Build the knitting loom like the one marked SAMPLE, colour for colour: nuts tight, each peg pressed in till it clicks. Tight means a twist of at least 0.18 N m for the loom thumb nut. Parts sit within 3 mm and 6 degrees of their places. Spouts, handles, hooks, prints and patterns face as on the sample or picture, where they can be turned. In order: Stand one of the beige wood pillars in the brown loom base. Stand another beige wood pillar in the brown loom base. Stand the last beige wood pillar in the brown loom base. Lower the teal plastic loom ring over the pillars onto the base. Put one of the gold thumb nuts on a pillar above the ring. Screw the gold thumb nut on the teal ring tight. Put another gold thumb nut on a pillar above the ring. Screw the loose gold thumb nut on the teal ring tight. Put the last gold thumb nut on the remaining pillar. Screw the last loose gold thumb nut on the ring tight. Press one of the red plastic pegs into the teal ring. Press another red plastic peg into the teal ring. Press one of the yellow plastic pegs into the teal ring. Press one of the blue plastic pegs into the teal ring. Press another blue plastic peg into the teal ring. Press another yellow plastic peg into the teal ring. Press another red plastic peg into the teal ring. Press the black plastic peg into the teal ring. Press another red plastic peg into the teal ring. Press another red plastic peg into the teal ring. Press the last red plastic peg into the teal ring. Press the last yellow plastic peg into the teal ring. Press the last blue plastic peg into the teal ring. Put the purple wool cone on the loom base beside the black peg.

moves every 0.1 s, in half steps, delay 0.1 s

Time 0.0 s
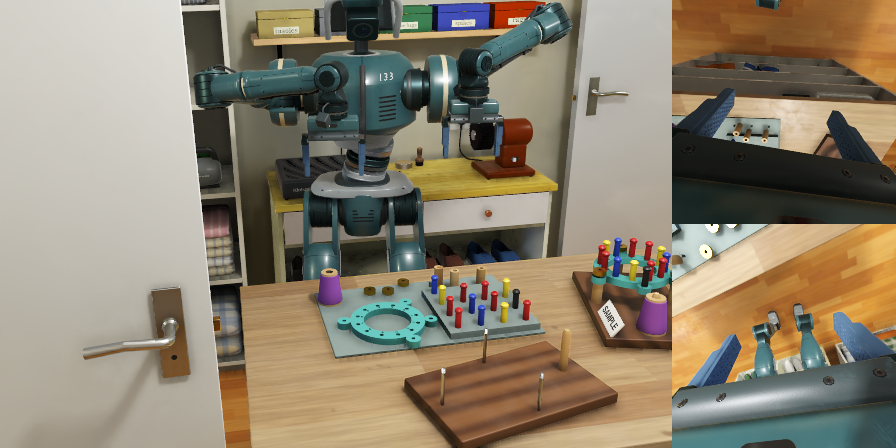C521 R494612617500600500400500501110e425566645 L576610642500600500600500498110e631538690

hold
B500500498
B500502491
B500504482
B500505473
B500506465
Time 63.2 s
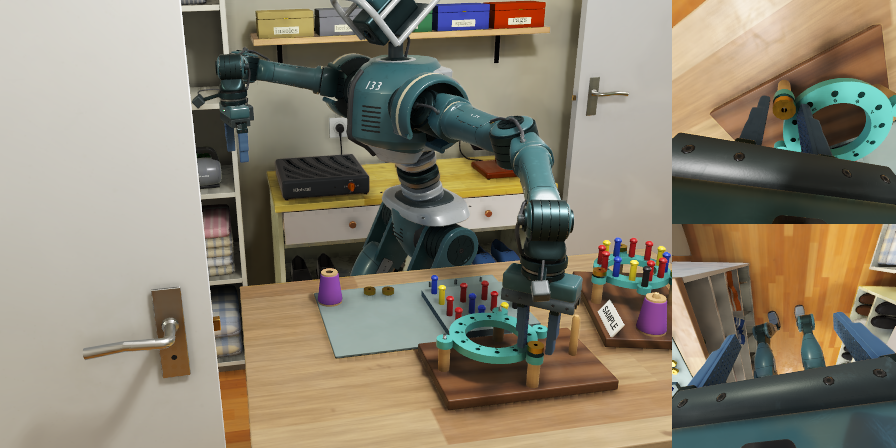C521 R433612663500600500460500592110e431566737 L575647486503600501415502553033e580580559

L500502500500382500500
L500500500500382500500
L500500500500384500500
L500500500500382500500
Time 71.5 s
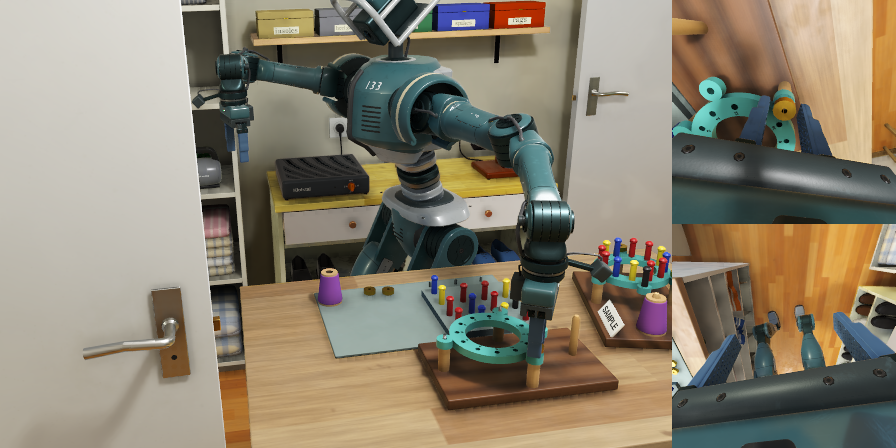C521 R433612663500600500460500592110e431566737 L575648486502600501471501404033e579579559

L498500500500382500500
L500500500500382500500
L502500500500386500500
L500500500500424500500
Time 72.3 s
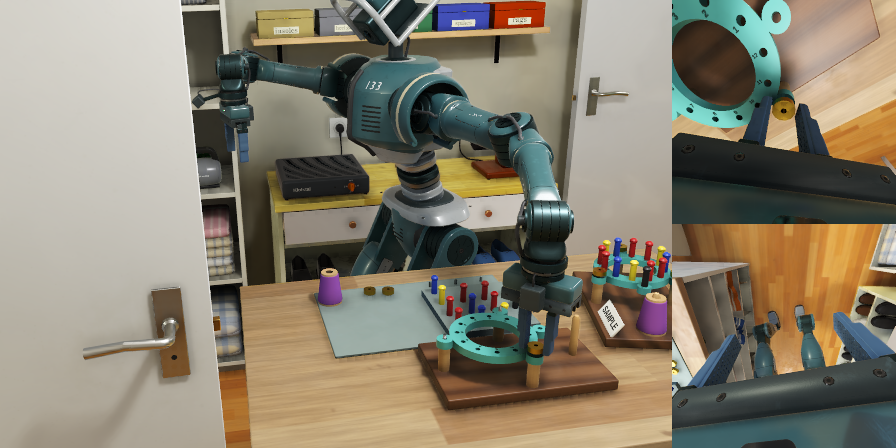C521 R433612663500600500460500592110e431566737 L575648486502600500578498437025e579579559

L500500500500506500500
L500500500500542500500
L500500500500586500500
L500500500500612500500
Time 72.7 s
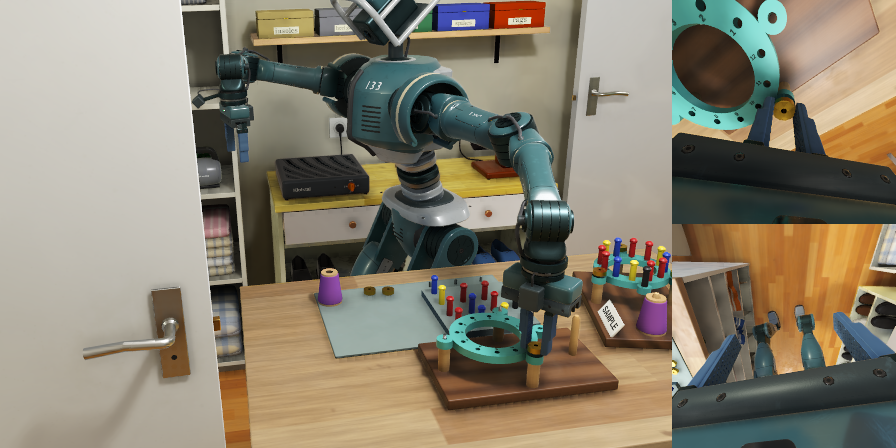C521 R433612663500600500460500592110e431566737 L575648486502600501570499429023e579579559

L500502500500618500500
L500502500500618500500
L500502500500618500500
L500502502500618500500
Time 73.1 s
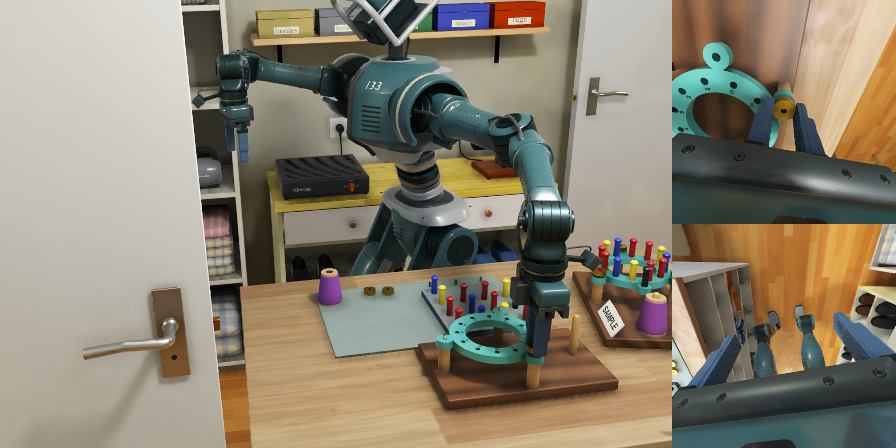C521 R433612663500600500460500592110e431566737 L575648486502600501507500400023e579579559

L500502502500620500500
L500502502500618500500
L500502502500618500500
L500502502500618500500
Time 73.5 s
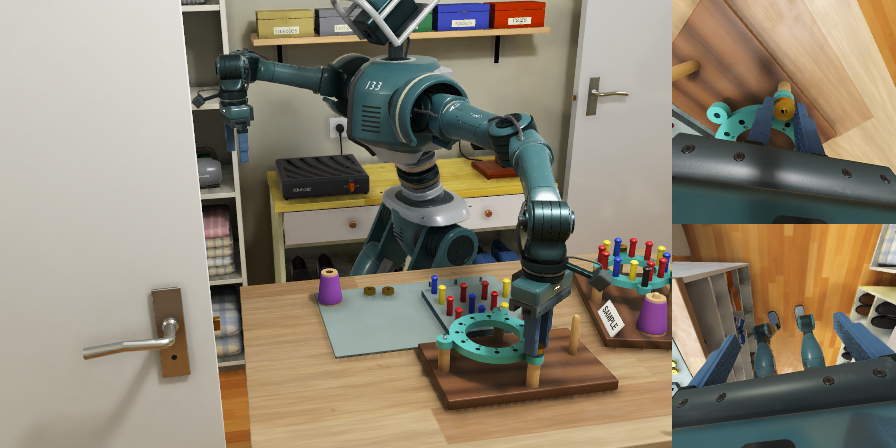C521 R433612663500600500460500592110e431566737 L575648486502600501422502437023e579579559

L500502502500620500500
L500502502500618500500
L500502502500618500500
L500502502500620500500
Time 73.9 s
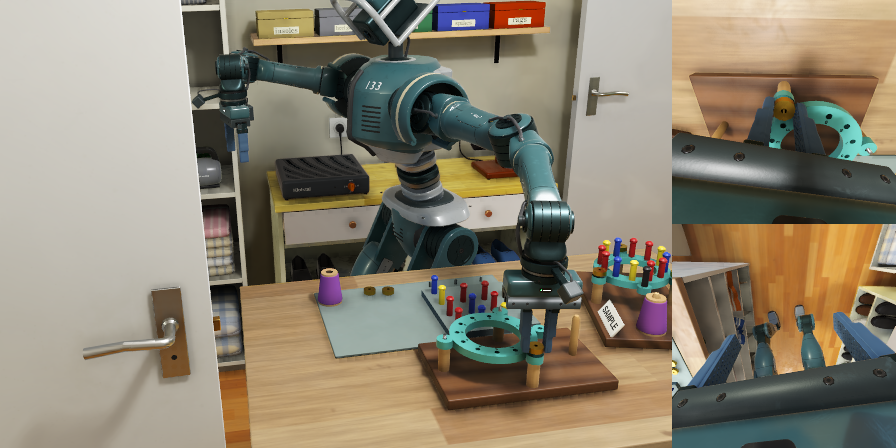C521 R433612663500600500460500592110e431566737 L575648486502600501400502506023e579579559

L502502502500618500500
L502502502500618498500
L502502502500618498500
L502502502500618500500
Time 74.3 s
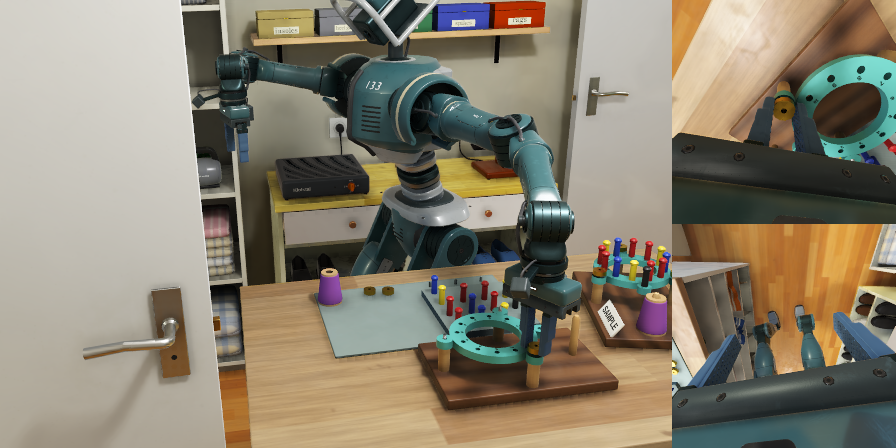C521 R433612663500600500460500592110e431566737 L575648486502600501447500585023e579579559

L502502502500618500500
L502502502500620498500
L502502502500618498500
L502502500500620500500
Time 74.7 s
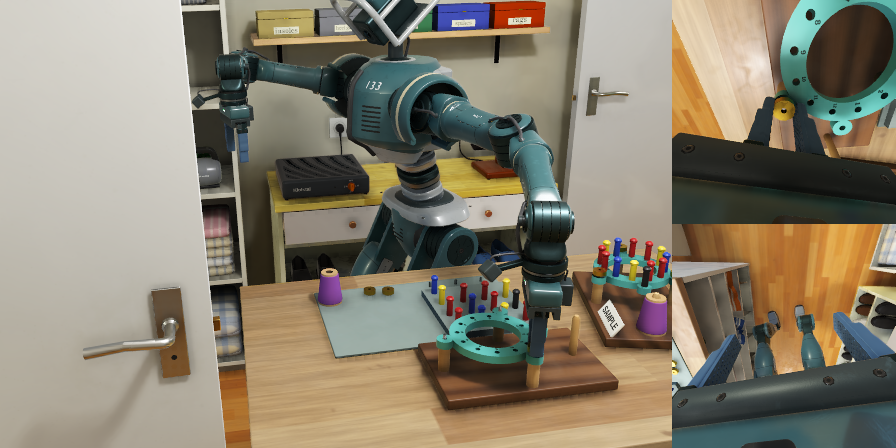C521 R433612663500600500460500592110e431566737 L575648486502600501529499596023e579579559

L502502500500618500500
L502502500500620500500
L502502500500614500500
L502502500500576500500
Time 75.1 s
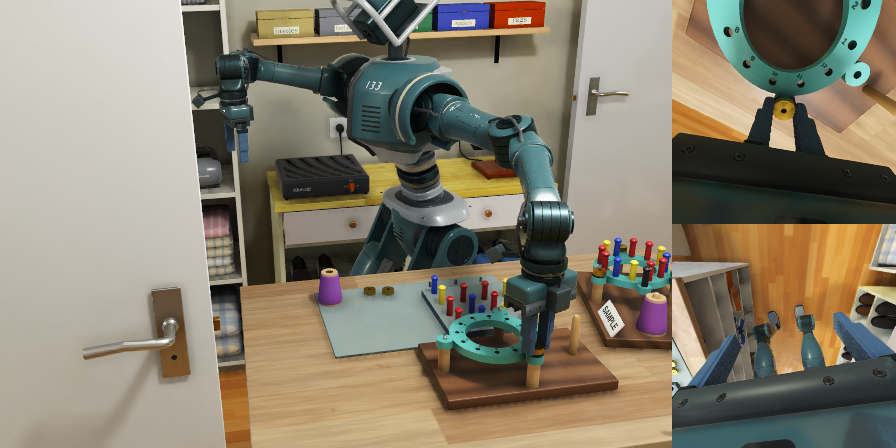C521 R433612663500600500460500592110e431566737 L575648486502600501591498542023e579580559

L502502500500530500500
hold
hold
L502502500500500500510
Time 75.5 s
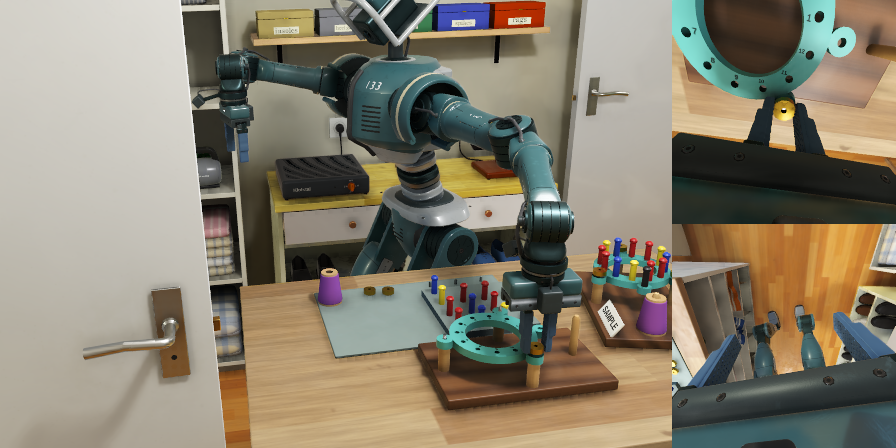C521 R433612663500600500460500592110e431566737 L575648486502600501600498509023e579580559

hold
hold
hold
L498500500500494500500
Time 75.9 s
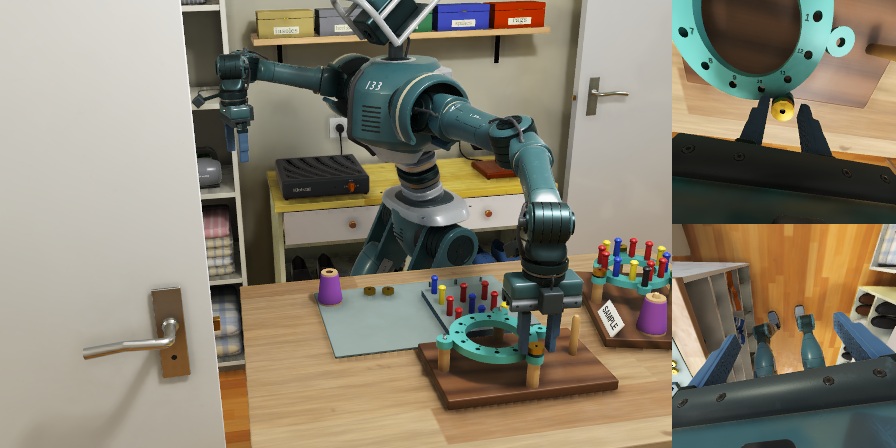C521 R433612663500600500460500592110e431566737 L575648486502600501600498509033e579580559

L500500500500456500500
L500500500500414500500
L500498500500388500500
L500498500500384500500
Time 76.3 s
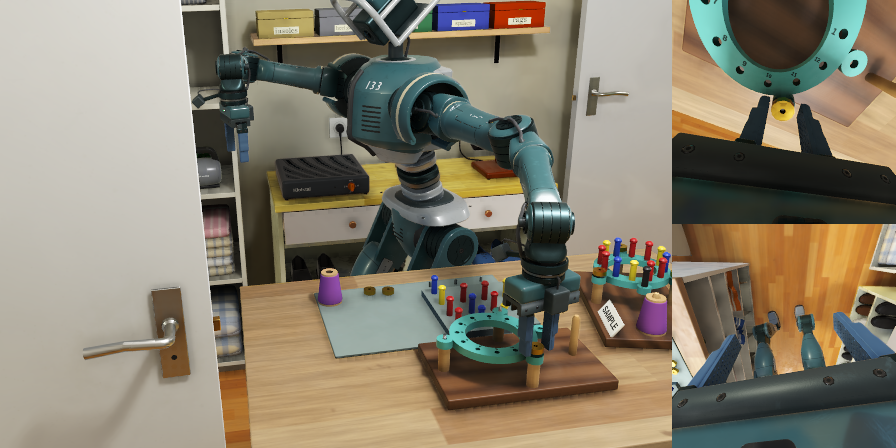C521 R433612663500600500460500592110e431566737 L575648486502600501588498547033e579580559

L500500500500382500500
L500500500500382500500
L500500500500382500500
L500498500500382500500
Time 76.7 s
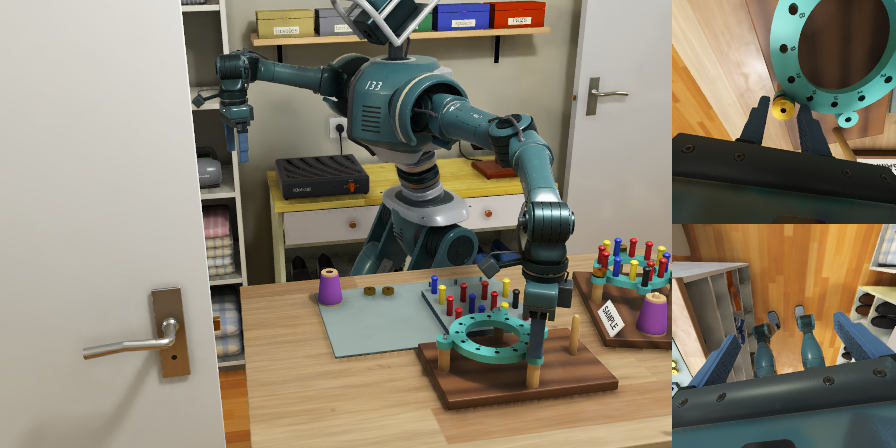C521 R433612663500600500460500592110e431566737 L575648486502600501523499597033e579579559

L500500500500382500500
L500500500500382500500
L500500500500382500500
L500500500500382500500
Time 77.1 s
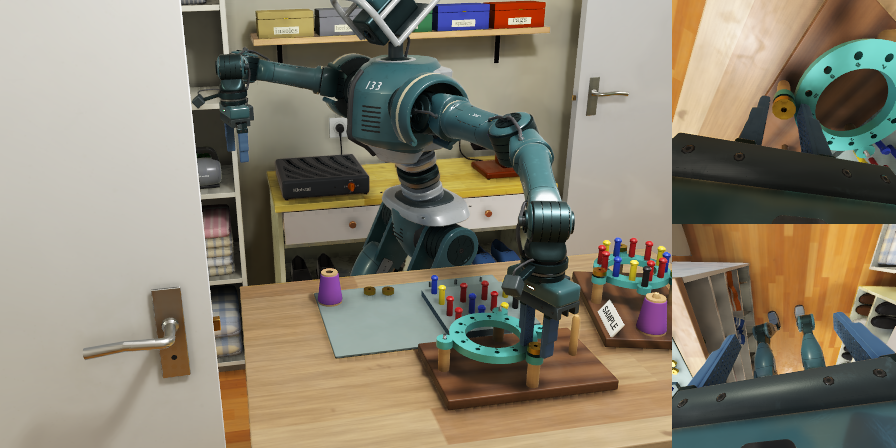C521 R433612663500600500460500592110e431566737 L575648486502600501443501582033e579579559

L500500500500382500500
L500500500500382500500
L500500500500382500500
L500500500500382500500
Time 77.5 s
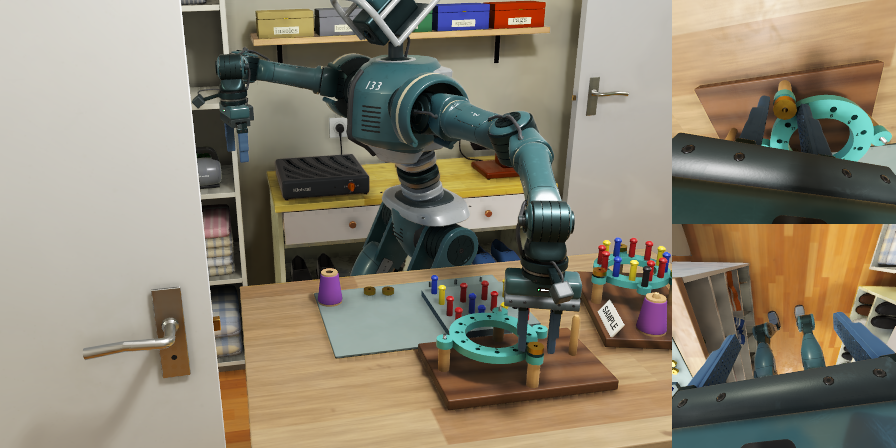C521 R433612663500600500460500592110e431566737 L575648486502600501401502512033e579578559

Re500498500 L500500500500382500500e502510500
L500500500500382500500
L498500500500382500500
L500500500500380500500
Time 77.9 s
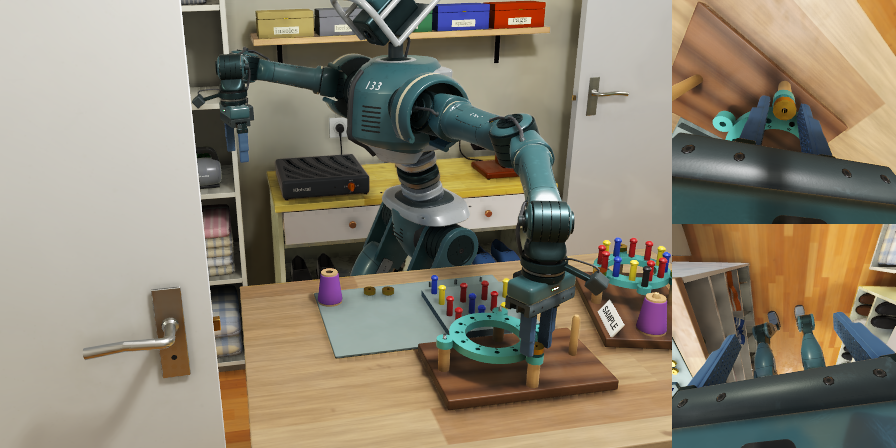C521 R433612663500600500460500592110e431566738 L575648486502600501425502434033e580579560

L500500500500380500500
L500500500500382500500
L500500500500384500500
L500500500500382500500
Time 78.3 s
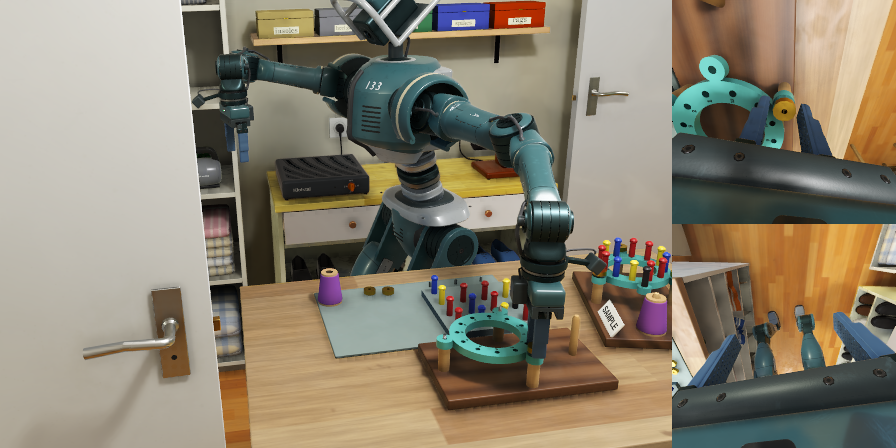C521 R433612663500600500460500592110e431566738 L575648486502600500501500400033e580579559

L500500500500382500500
L500500500500386500500
L500500500500424502500
L500500500500470502466
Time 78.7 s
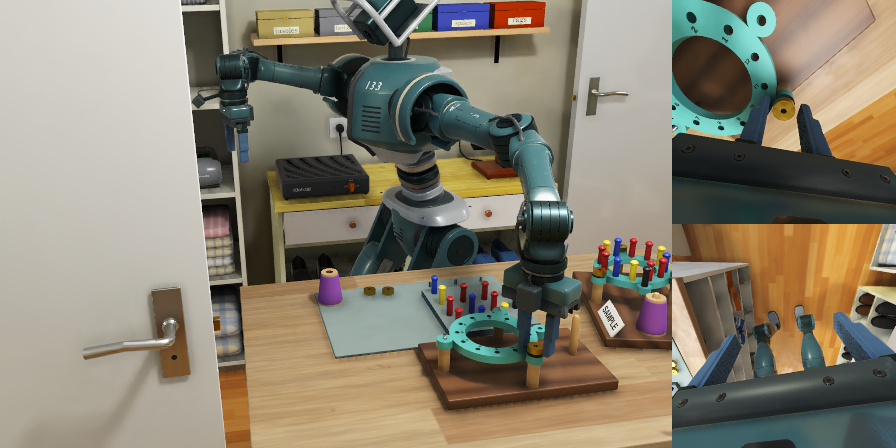C521 R433612663500600500460500592110e431566738 L575648486503600500573498431033e580579559

L500500500
hold
hold
L500500500500506498500
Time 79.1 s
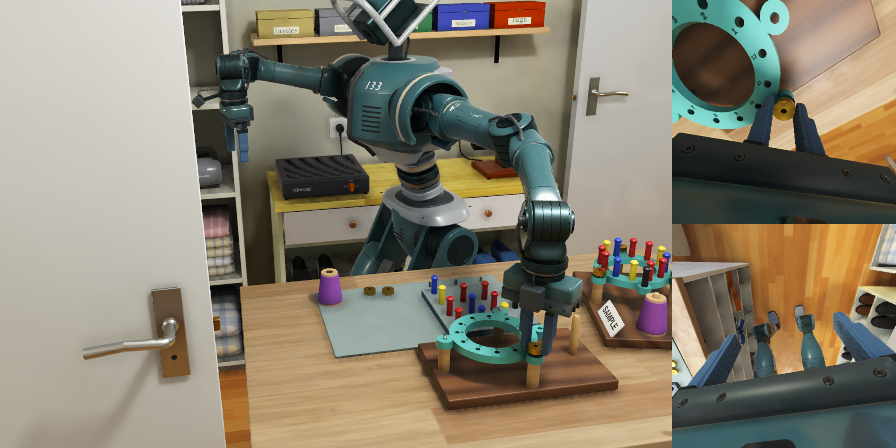C521 R433612663500600500460500592110e431566738 L575648486502600501577499436023e580579559

L500502500500542498500
L500502500500586500500
L500502500500610500500
L500502500500618500500
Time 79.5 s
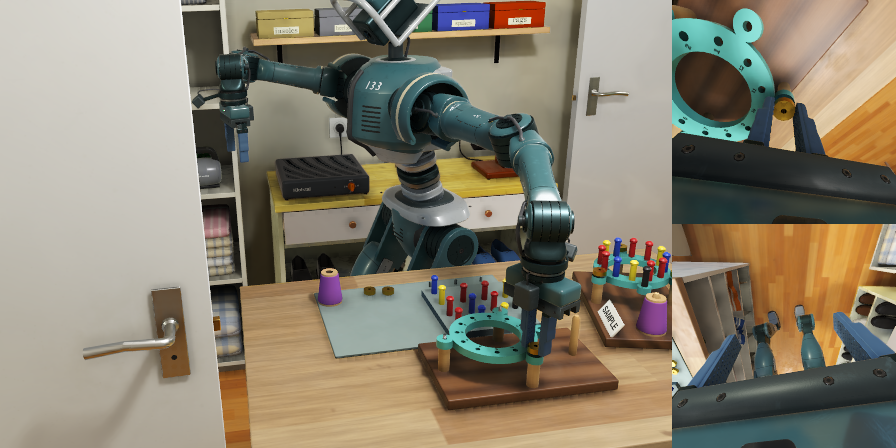C521 R433612663500600500460500592110e431566738 L575648486502600501545500411023e580579559

L500502500500616500500
L500502502500618500500
L500502502500618500500
L500502502500618500500
